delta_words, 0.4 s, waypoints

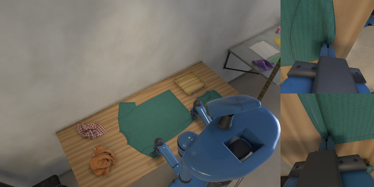R 458 1926 1285, 0 100 -1, -52 0 85, 6. L 96 1926 913, 0 100 0, 53 0 -85, 4. Base. Camera 2741, -2 77 64, 100 3 0

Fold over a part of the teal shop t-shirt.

R left 2 up 6 away 4 cw 1 close 5 L left 5 up 25 away 10 ccw 1 open 1 B500500500
